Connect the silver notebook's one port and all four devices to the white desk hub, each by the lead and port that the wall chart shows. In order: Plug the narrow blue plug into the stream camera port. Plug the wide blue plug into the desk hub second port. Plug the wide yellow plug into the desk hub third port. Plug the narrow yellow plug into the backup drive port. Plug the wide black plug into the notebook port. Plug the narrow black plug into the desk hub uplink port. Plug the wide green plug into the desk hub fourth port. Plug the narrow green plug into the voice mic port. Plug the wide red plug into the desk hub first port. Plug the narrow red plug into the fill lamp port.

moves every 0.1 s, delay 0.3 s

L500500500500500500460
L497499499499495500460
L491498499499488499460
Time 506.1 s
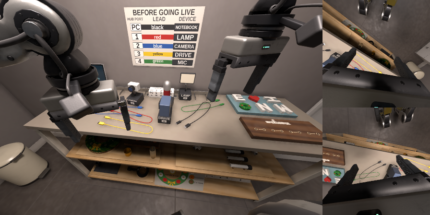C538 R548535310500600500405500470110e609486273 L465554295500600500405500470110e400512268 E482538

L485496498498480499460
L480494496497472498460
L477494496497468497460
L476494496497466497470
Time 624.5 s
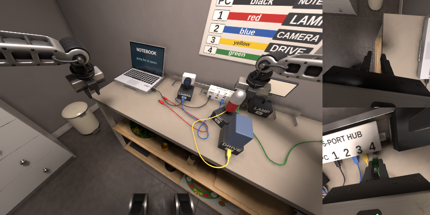C546 R599591347507599511586500448015e619520275 L424577349474594523567500574026e394506282 E500546

R500501500
hold
hold
R500506500
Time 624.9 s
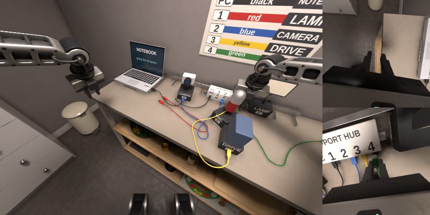C546 R599593346506599511586500448015e619521275 L424577349474594523567500574026e394506282 E500546

R500511501
R500511501500499500500
R500508501
R501505501
R501503502
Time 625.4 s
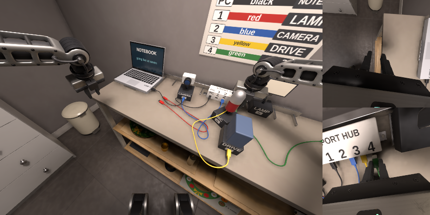C546 R599595347506599511586500448015e618521275 L424577349474594523567500574026e394506282 E500546

hold
hold
R500500500
hold
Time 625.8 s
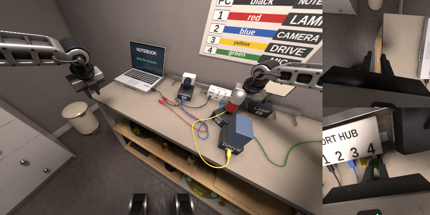C546 R599598347506599511586500449015e618522276 L424577349474594523567500574026e394506282 E500546

R501500501
R503500505
R504500508
R503500506
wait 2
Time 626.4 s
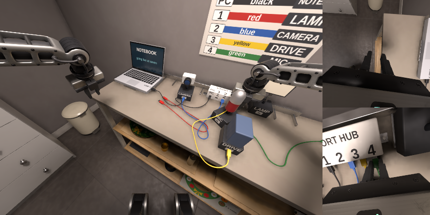C546 R600598348506599511586500449015e617523277 L424577349474594523567500574026e394506282 E500546

R503500507
R505500509
R505500509
hold
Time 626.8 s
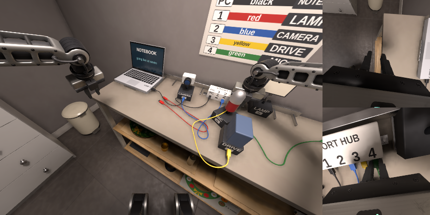C546 R601598349506599510586500449015e617523278 L424577349474594523567500574026e394506282 E500546

hold
R500500501
R498500499e502494496
R498500498e501497499
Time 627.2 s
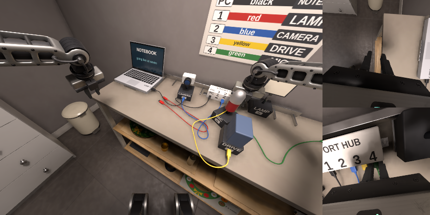C546 R601598351506599509586500449015e616523279 L424577349474594523567500574026e394506282 E500546

Re500498500
hold
hold
R498500499499500501511
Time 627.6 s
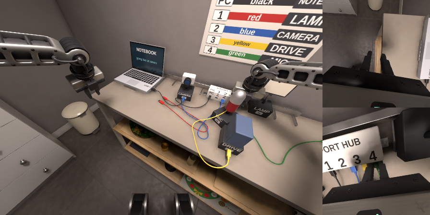C546 R601598350507599511586500449015e616522278 L424578349474594523567500574026e394506282 E500546

R499500499
R501500500500500500500
R501498500
R499488497
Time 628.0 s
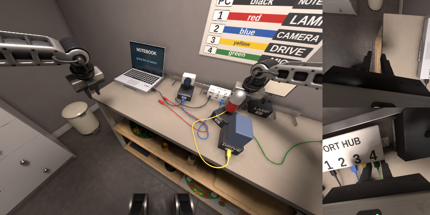C546 R601598350506599511586500449026e616522278 L424578349474594523567500574026e394506282 E500546

R497476495
R497463495
R496454497
R486452499
